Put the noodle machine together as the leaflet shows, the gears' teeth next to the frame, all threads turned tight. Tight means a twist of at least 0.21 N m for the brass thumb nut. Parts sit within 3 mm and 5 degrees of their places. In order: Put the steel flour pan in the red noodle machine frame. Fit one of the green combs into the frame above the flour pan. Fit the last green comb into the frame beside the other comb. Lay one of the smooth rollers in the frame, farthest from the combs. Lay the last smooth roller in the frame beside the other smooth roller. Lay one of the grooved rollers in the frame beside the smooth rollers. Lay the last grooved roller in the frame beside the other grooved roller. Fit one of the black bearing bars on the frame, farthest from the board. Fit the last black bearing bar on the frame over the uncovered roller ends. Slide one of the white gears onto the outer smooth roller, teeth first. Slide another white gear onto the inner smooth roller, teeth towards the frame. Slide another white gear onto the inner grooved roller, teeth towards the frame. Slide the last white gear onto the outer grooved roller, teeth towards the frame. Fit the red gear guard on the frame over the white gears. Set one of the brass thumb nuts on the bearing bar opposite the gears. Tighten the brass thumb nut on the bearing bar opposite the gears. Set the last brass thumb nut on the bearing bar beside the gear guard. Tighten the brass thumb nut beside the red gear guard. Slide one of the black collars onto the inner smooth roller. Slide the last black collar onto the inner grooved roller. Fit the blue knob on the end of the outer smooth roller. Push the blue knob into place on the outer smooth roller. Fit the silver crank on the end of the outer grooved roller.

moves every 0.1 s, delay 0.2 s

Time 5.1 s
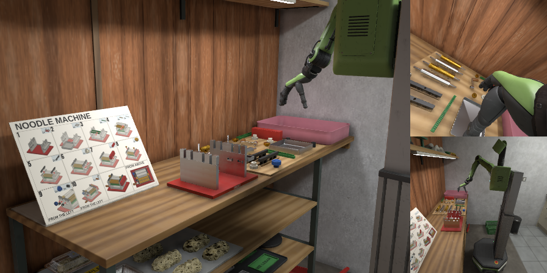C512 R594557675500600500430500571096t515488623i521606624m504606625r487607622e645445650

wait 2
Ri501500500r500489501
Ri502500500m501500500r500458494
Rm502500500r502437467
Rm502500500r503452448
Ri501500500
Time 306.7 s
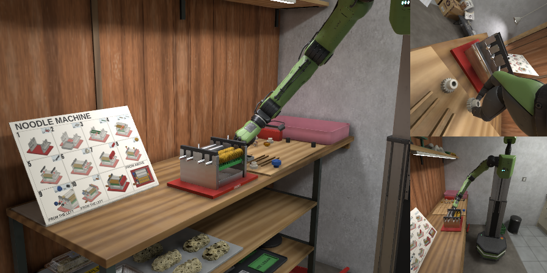C512 R533600635461588527442500419005t515533624i516563625m507544565r490541557e609500646

R501457502494472496500
R501473500487495489500
R501489499482519481500
R500497497479533476500
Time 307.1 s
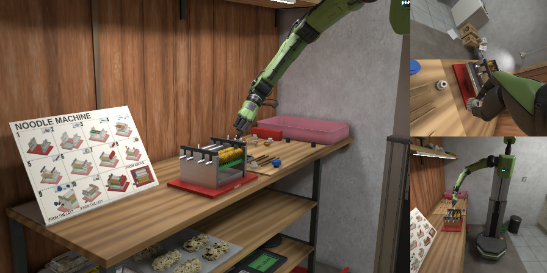C512 R533581636456590506481497402006t515533624i516563625m507545563r490543555e599479655

R499498496477537475500
R497498495475537475500
R496497495475537475500
R494496494474536475500
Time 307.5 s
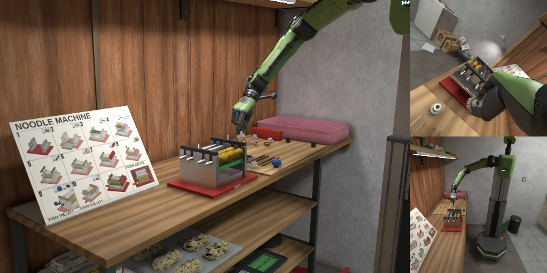C512 R534578634485598489443482420006t515533624i516563625m507545563r490544555e597479654

R493495495474536475500
R491495496473535476500
R490495497473535476500
R488494498472535476500
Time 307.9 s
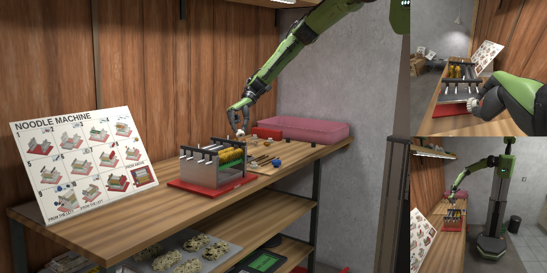C512 R533576630505589455406489468006t515533624i516563625m507545563r490544555e599483653

R487494499471534476500
R487495501471533477500
R487497502472531478500
R489503503477528483500
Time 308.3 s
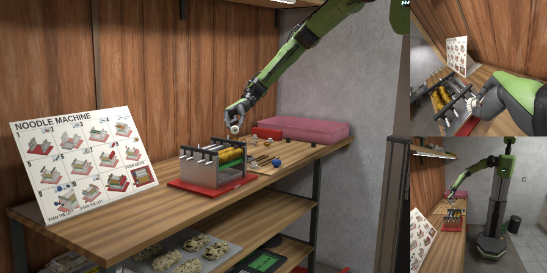C512 R528572628500562421403521516006t515533624i516563625m507545563r490544555e600487652

R490512502484525488500
R493526498496519497500
R496536495506512504500
R498536494510508505500
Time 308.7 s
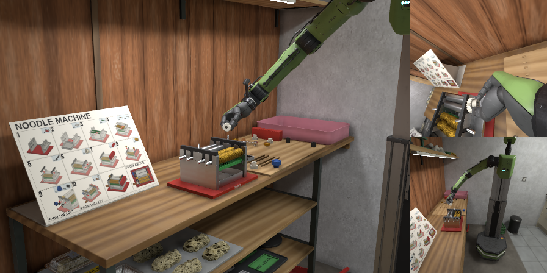C512 R522573629477535409425553540006t515533624i516563625m507545563r490544555e601492649

R498528495508505503500
R499516497505503502500
hold
hold
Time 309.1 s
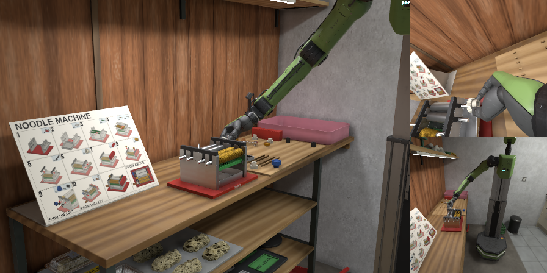C512 R521585627464541416429546553006t515533624i516563625m507545563r490544555e604504641

hold
Rt503515495
hold
hold
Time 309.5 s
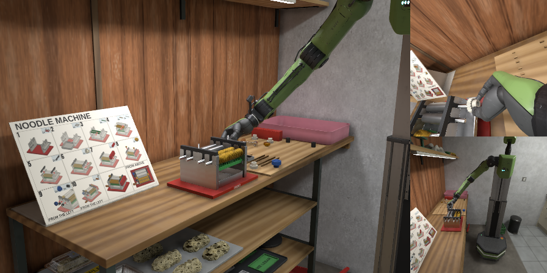C512 R520588627462542418429543555006t515533624i516563625m507545563r490544555e604505639

hold
R501500499499501499500
hold
R501499499499501499500
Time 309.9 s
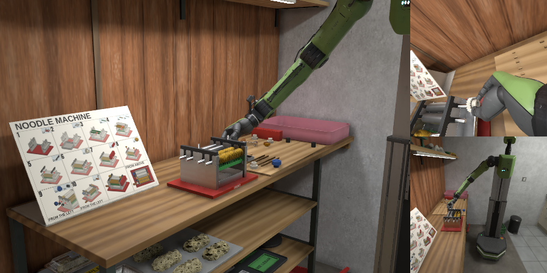C512 R520588627462543418429543555006t517533624i516563625m507545563r490544555e604505639

R501499499499501499500
R500500499499501499500
R500500498499501499500
R500500498498501499500
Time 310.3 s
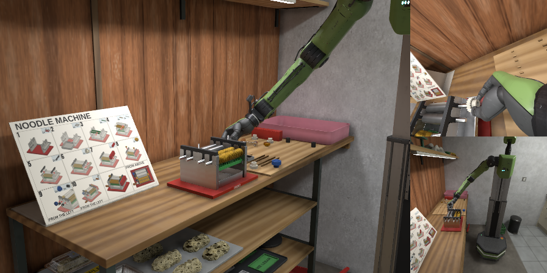C512 R521588626461542418431545556006t517533624i516563625m507545563r490544555e605505640

R500500498499501499500
R498500497
R497499496
R496499495500500501500
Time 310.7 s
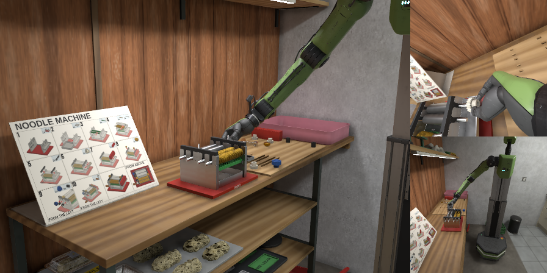C512 R521588626460541418432547556006t517533624i516563625m507545563r490544555e605505640

R496500495501500501500
R497500495
R497500495
R497500495500500501500t500515495
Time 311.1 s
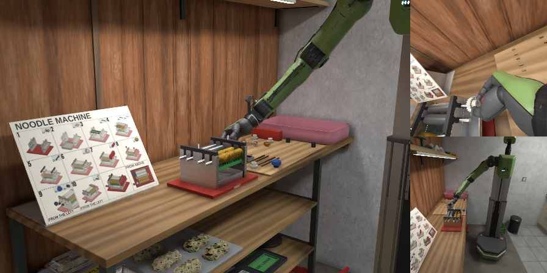C512 R519588624460541418432546557006t517533624i516563625m507545563r490544555e604505640

R496500495
R496500495501500501500
R497500495
R497500495501500501500
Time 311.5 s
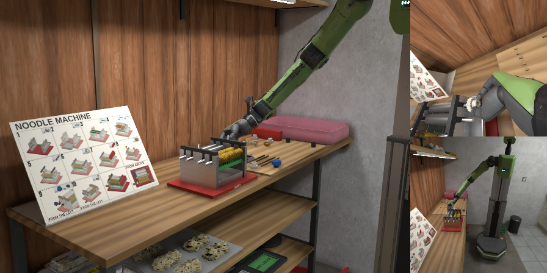C512 R518588622459541418431545557006t516533624i516563625m507545563r490544555e604506639

R497499495
R497499495
R497499496
hold
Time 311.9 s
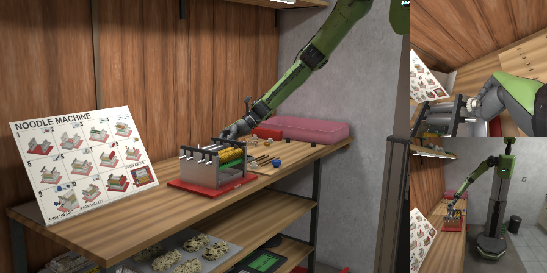C512 R516588620459542419431544558006t516533624i516563625m507545563r490544555e603506638

hold
R500500500
hold
Rt501508498i501492498
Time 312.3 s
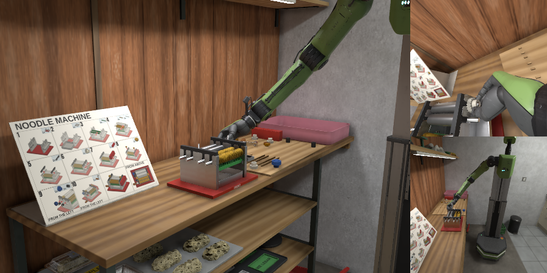C512 R515588619459542419431544558006t515533624i516563625m507545563r490544555e603507638

Rt499500500i500499500
Rt500498500i500501500
Rt500497500i500503500
Rt500497500i500503500
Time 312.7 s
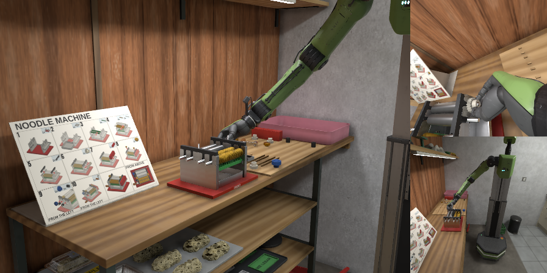C512 R515588619459542419431544558007t515533624i516564625m507545563r490544555e603507637

hold
Rt500497500m500499504r500498504
Rt500497500m500500506r500497506
Rt500497500i499500500m500500506r500497507
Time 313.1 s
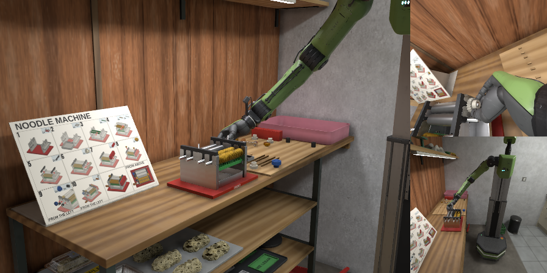C512 R515588619459542419431544558012t515529624i516567625m507545563r490543556e603507637

Rm500500506r500499506
Ri499501500m500500502r500500504
Rm500500502
Rm499500502r500500501
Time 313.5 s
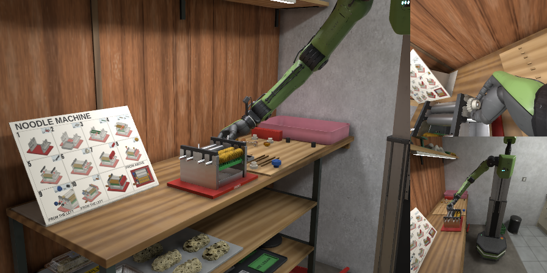C512 R515588619459542419431544558015t515526624i515568626m507544571r490540564e603507637

Rr500500501
Rm500500502
R503497505500499500500
R508492516499497498500
R509481521498496496500
R506468516498493494500
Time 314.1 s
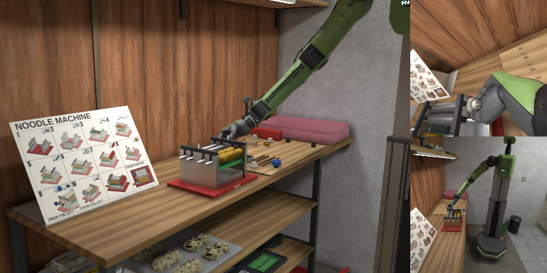C512 R516588620459542419431544557016t515526624i515569626m506544574r490540566e603506638

R504458508497488493500t500498500i500501500
R504454501497482494500
R511466496503475499500
R522489492514469508500
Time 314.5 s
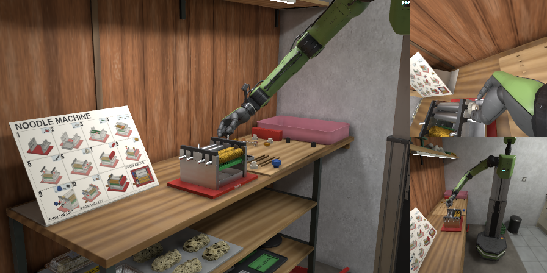C512 R519576626471542414429550549016t515525624i515569626m507544574r490540566e601492649

R531506492521465516500
R535511493523463520500
R533512495521464520500
R529511497518468518500
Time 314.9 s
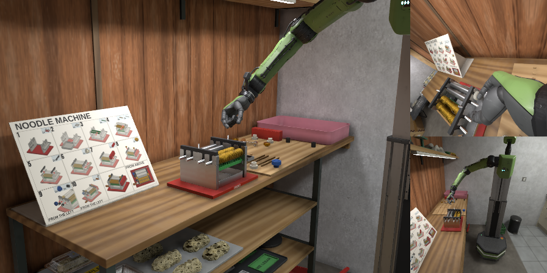C512 R526569624499552415413542526018t515524624i515570626m507544574r490540566e597480654

R525510498515472516500
R521508499513475514500
R517505500510480511500
R513503500507484509500
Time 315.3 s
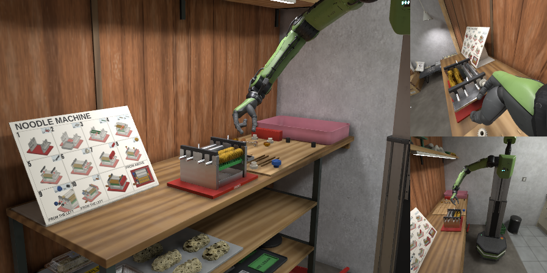C512 R541575623519579442402511483018t515524624i515570626m507544574r490540566e599478655

R508502500505490506500
R504501500
R501500500501499500500
hold
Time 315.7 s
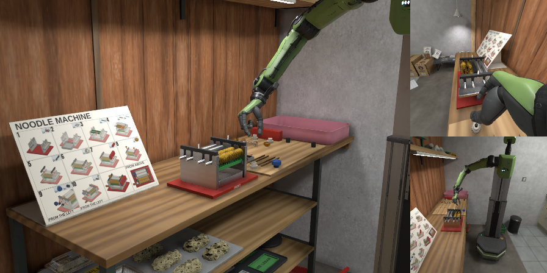C512 R546577624520587455407501462018t515524624i515570626m507544574r490540566e600477656

hold
hold
R501507500500505500500
R501515501500510500500
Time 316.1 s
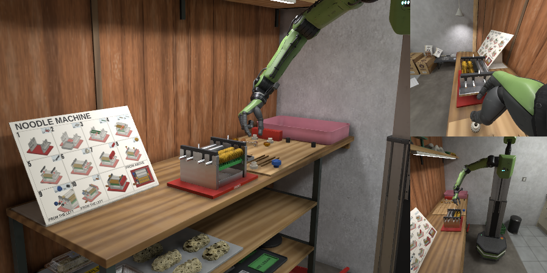C512 R547578624520588457408501460018t515524624i515570626m507544574r490540566e600477656

R502522502500515501500
R501526503500517501500
R502529502500517501500
R502530502500516501500
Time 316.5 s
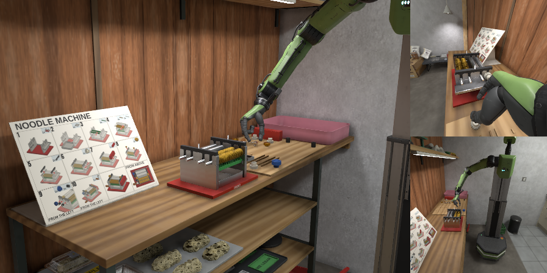C512 R547584625512588454403501476018t515524624i515570626m507544574r490540566e604482656

R501528501500514500500
R501525501501512500500
R501523500501510500500
R500522500500509500500
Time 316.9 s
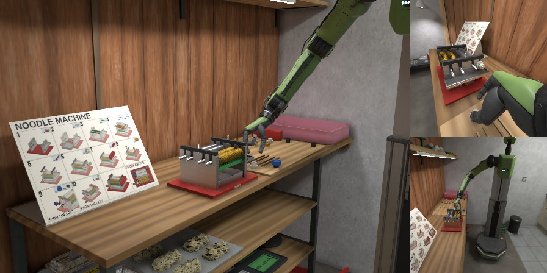C512 R548596625501588452400500498018t515524624i515570626m507544574r490540566e613495651

R500519500500508500500
R500515500500506500500
R500509500
hold
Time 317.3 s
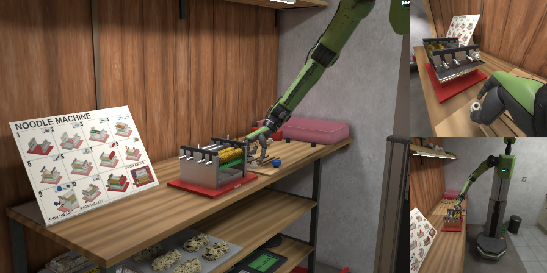C512 R548605626495588453401500510018t515524624i515570626m507544574r490540566e616504644

hold
Rt500504500i500495500
Rt500505500i500494500
Ri500494500
Rt500504500i500494500
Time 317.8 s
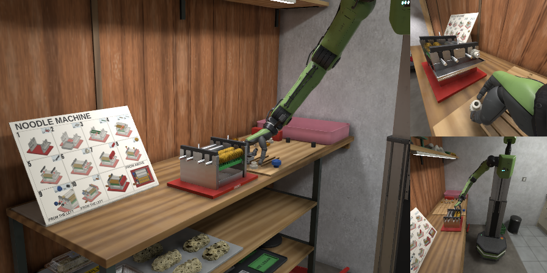C512 R548606626494588453401500512017t515525624i515569626m507544574r490540566e616506642

Rt500503500i501494500
Rt500504500i501493500
Rt501505499i501493498r500500499
Rt501512496i502488495m500500497r500500497
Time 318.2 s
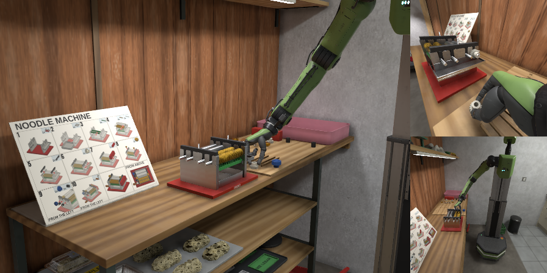C512 R548606626494588453401500512009t515529624i515562626m507544574r490540566e616506642

Rt502518494i503484493
Rm500500497r500500497
Rt502518495i503483494m500500497r500500497
Rt502517495i502483494m500500497r500500497
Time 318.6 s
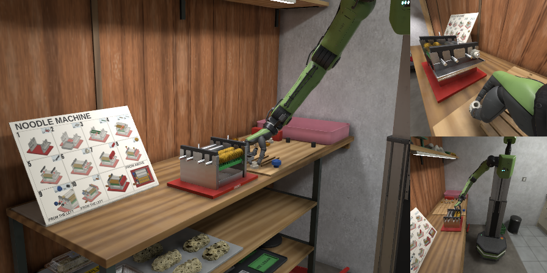C512 R548606626494588453401500512007t515530624i516560625m507544572r490540564e616506642

Rm500500497r500500497
R500497500500499500500
R499484500500494500500m500500497r500501497
R499467501500487500500
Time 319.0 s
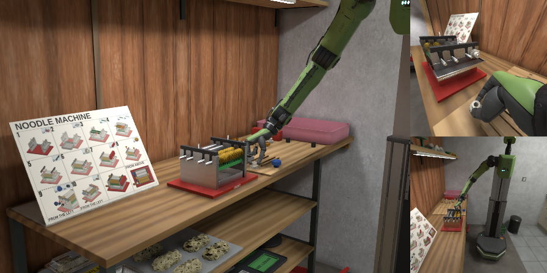C512 R548606626494588453401500512007t515530624i516560625m507544569r490540560e616506642

R499451501500478500500
R498444500500470501500m500500497r500501499
R497448498502464503500
R497458499504462508500
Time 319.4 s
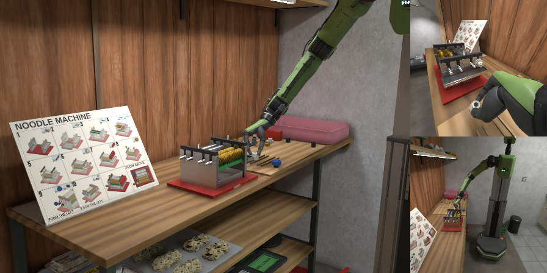C512 R547594626503588453400500494007t515530624i516560625m507544565r490541557e612494651

R496470501507461516500
R495480504509460525500
R493484505509459530500
R491484505508460532500
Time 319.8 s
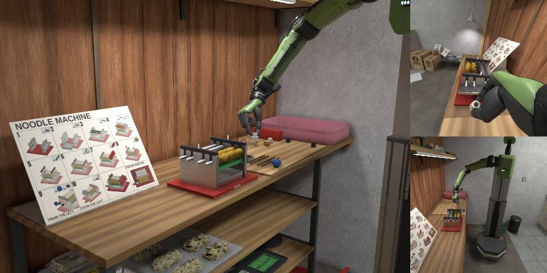C512 R546577627514592465418491443007t515530624i516560625m507544563r490542556e599477656

R489483504507460533500
R488482503506461535500
R486479501505461536500
R486477499504462536500
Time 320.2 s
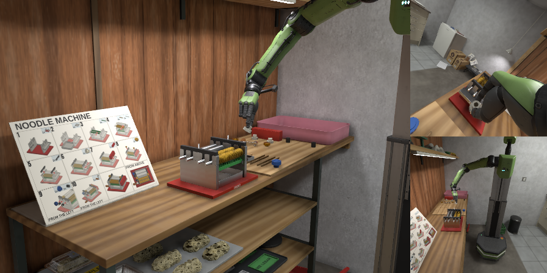C512 R541570629487597478473475407007t515530624i516560625m507544563r490542556e594473655

R487475498502463537500
R488475497500464538500
R489475496499467536500
R491475495498471532500
